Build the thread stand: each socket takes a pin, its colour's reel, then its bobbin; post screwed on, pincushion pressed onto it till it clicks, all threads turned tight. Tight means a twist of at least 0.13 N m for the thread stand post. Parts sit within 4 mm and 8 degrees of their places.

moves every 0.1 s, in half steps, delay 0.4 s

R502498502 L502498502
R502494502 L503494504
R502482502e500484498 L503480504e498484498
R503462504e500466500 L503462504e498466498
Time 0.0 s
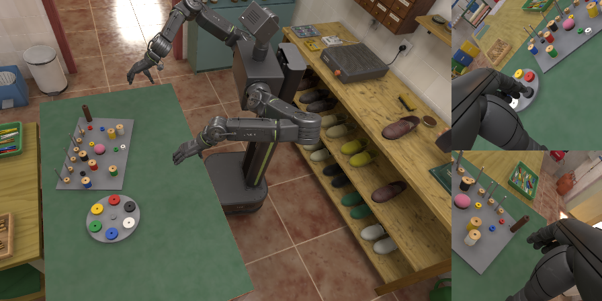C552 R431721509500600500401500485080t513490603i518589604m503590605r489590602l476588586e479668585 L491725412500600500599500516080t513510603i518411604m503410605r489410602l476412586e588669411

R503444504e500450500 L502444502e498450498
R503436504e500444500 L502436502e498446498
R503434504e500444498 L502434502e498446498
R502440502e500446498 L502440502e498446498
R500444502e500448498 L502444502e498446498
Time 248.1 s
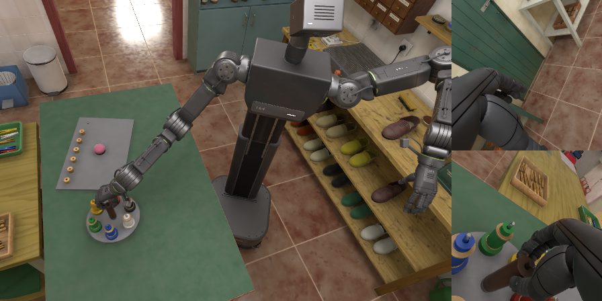C552 R420757373500600499401500489020t513523604i520556606m506556605r492534548l482535543e478717444 L658676356500600500518500598080t513510603i518411604m503410605r489410602l476412586e691619447

R502498502500494500500t500499500i500501500m501501500
R500498502500490500500t500499500i500501500m500501500r500499500
R501498504500484500500t500498500i500502500m500502500
R500498502500466500500t500497500i500502500m500502500
R500498502500444500500t500496500i500504500m500504500
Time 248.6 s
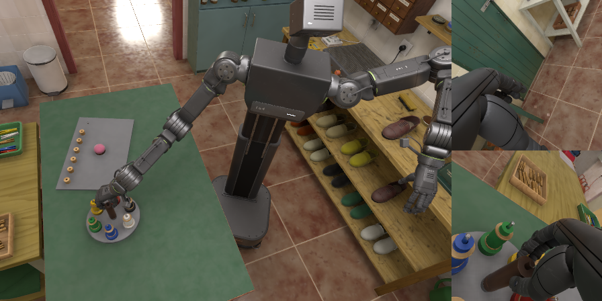C552 R420757373500600500400500491021t513523604i521556605m505557605r492536547l482535543e478717444 L658676356500600500518500598080t513510603i518411604m503410605r489410602l476412586e691619447

R501498504500416500500
R499498504500394500500r500500502l500500501
R499498504500380500500i499501500r500499505l500500503
R498498502500376498500r500500504l501498504
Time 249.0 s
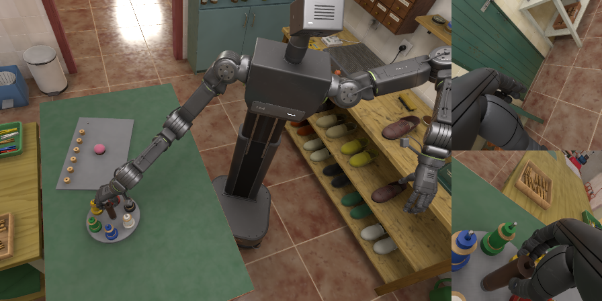C552 R420757373500600500402500481026t513521604i521559605m505559606r492535547l482535543e477717446 L658676356500600500518500598080t513510603i518411604m503410605r489410602l476412586e691619447

R498498502498376498500r500500502l500499503
R496498503498376498500r500500502
R496496503498378498500l500500501
R496496503498380498500l500500501
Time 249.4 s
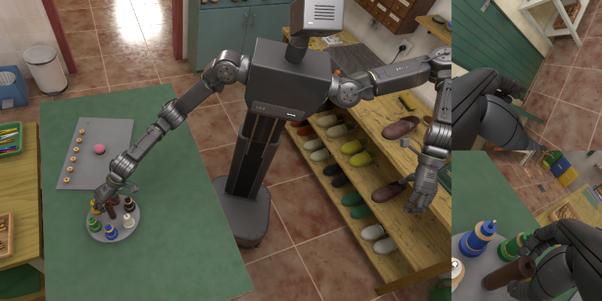C552 R420757373500600501421500439032t513518604i521562606m505562606r492534549l482535544e470713457 L658676356500600500518500598080t513510603i518411604m503410605r489410602l476412586e692620447

R498494500498392498500r500500502l500500501
R500496500498410498500t499499501l500500501
R502496500498442498500r500500502l501499502
hold
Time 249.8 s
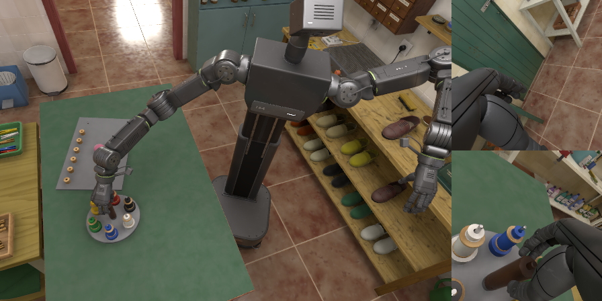C552 R420757374500600502492502400032t513518604i520562606m505562606r492534553l482534547e460704457 L658676356500600500518500598080t513510603i518411604m503410605r489410602l476412586e692620447

R503496504
hold
hold
R500498502500504500500t500505500i500497500m500496500
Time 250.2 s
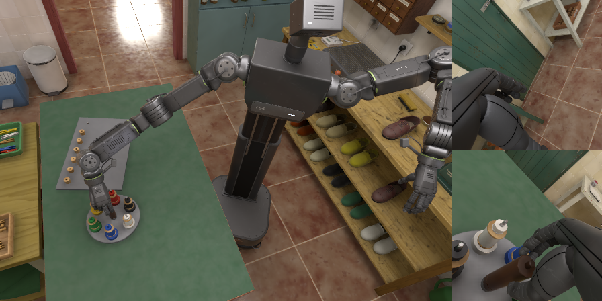C552 R419757373500600500546500411033t513517605i520562606m505562606r492534555l482533549e459696441 L658676356500600500518500598080t513510603i518411604m503410605r489410602l476412586e691619447

R500498502500506500500t500507500i500494500m500494500
R502498502500510500500t500507500m500494500
R502498502500510502500t500506500i500494500m500494500
R500498502500514502500t500501499i500494499m500499499
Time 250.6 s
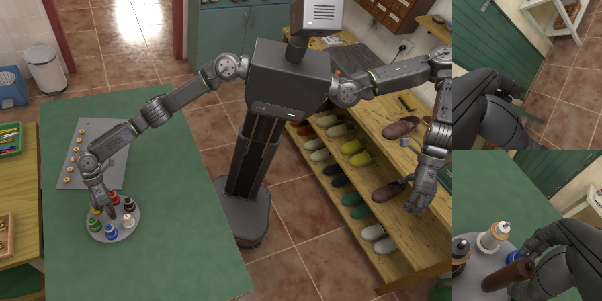C552 R419757373500600500549500413033t512516605i520562606m505562606r492534556l482533550e458695440 L658676356500600500518500598080t513510603i518411604m503410605r489410602l476412586e691619447

R501500504500520500500t501505499i500498500m500498499
R501500504500536500500t501511497i499497499m500495498r500500499l500500499
R501500504500558500500t502515496i499495498m500493498r500500497l500500498
R501500504500582500500
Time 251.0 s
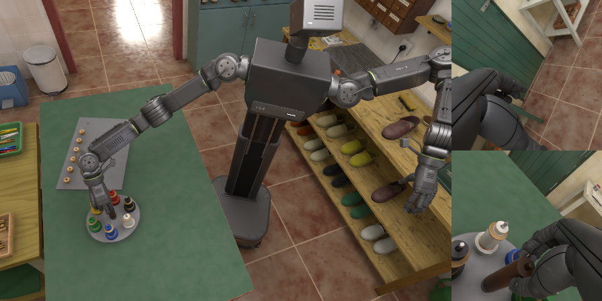C552 R419756373500600500545500411023t512522605i520557606m505557606r492534556l482533550e458696442 L658676356500600500518500598080t513510603i518411604m503410605r489410602l476412586e691619447

R502498502498602500500i499493498l501500498e513536579
R502498502498614500500t502514496m499492497r500500498l501500498
R504498501498620500500t502515496i499491498m499491497r500500498
R502498502498622500500t502516496m499490497r500500498l500500498
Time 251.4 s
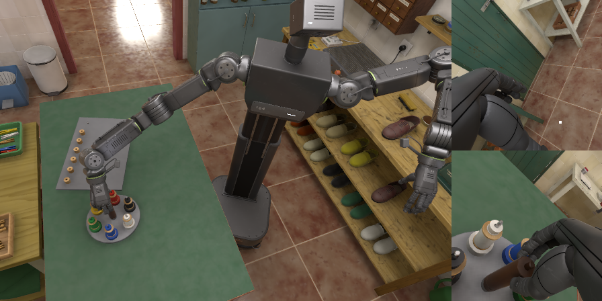C552 R419757373500600501527501404021t512523605i520556606m506557606r492534554l482533549e459700449 L658676356500600500518500598080t513510603i518411604m503410605r489410602l476412586e691619447

R502498500498622502500r500500498l500500498
R500498502498622502500t502516495r499500498
R500498502500620502500r499500498l500501498
R500498502500608502500
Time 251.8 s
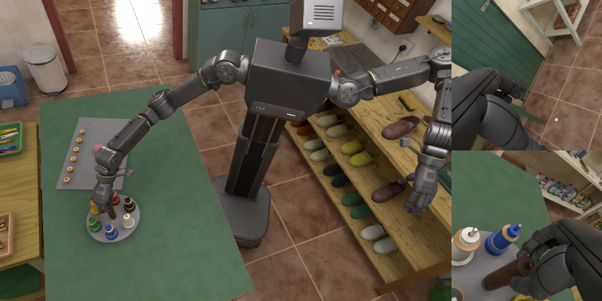C552 R420757374501600501473501404020t512524605i520556605m505557606r492534552l483533547e461706460 L658676356500600500518500598080t513510603i518411604m503410605r489410602l476412586e691620447

R502498502502588502500
R502498502502556502500t502516495r500501499l500501499
Rt502515496i498492498m500492497
Rt502513496i498493498m501493497r500501499
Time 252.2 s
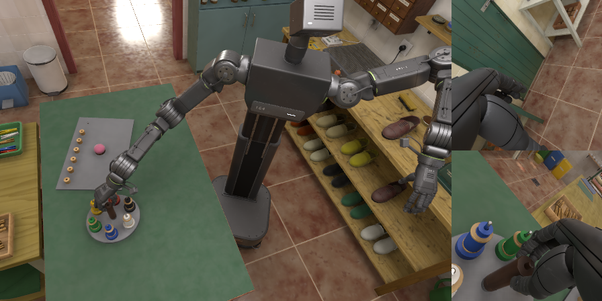C552 R420757373501600499412501452020t512524605i521556606m505556606r492534549l482533544e470714455 L658676356500600500518500598080t513510603i518411604m503410605r489410602l476412586e691620447

Rt501511497r500501499
Rr500501499
Rt501509498i499495499m500495498
R500498502500496500500t500503500i500498500m500498500
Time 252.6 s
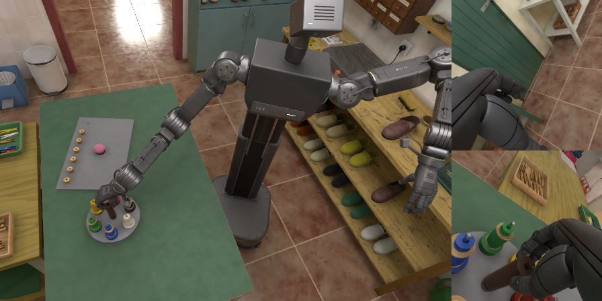C552 R420757373500600500401500490020t512524605i521556606m505556606r491534548l482534543e476716445 L658676356500600500518500598080t513510603i518411604m503410605r489410602l476412586e691620447

R500498502500494500500t500499500i500501500m499500500r500499501
R500498502500490500500t500499500i500501500m500501500
R500498502500484500500t500498500i500502500m500502500
R500498502500466500500t500498500i500502500m500502500
R501500504500444500500t500494499i500505499m500505499r500500501l500500501
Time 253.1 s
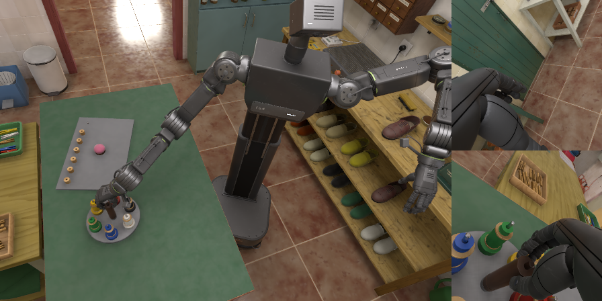C552 R420757373500600500400500491021t513523605i521557606m506557606r492535547l482535543e476716445 L658676356500600500518500598080t513510603i518411604m503410605r489410602l476412586e691620447

R501500504500416500500i499503499r500500503l501498502
R499500504500394498500t500497500i499502500m500502500l500499504
R499498504498382498500t500499500r500500505l500499503
R499498504498376498500m500499500
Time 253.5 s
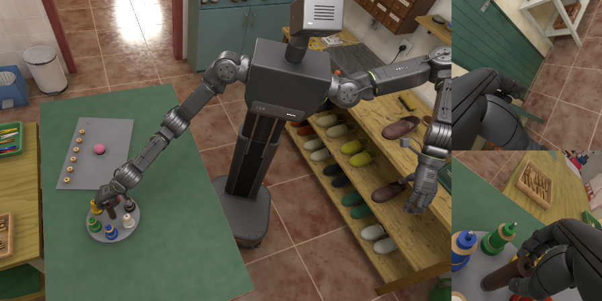C552 R420756373500600500402500481026t513521605i521559606m505559606r492534548l482535543e475715447 L658676356500600500518500598080t513510603i518411604m503410605r489410602l476412586e691620447

R498498502498376498500r500500504l500500501
R496496503498376500500r500500502l500500501
R496496503498378498500l500500501
R496496503498380498500l500500501
